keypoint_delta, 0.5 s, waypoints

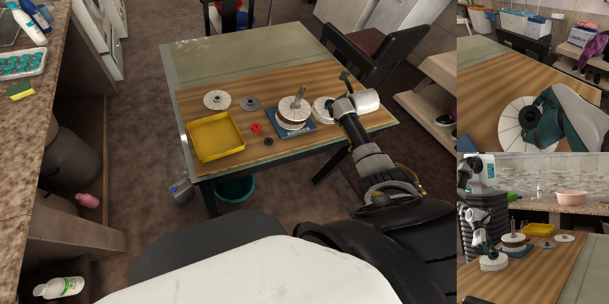R 447 606 601, -30 87 40, 79 0 61, 25, tips 15 18 124, 15 73 125, 7 45 63, -10 42 56, -22 42 51. Base. Camera 670, 0 86 51, 100 0 0

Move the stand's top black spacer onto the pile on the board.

R498481498487501491516501511t500488500i500513500m500499507r500497503l501497503 B500500500
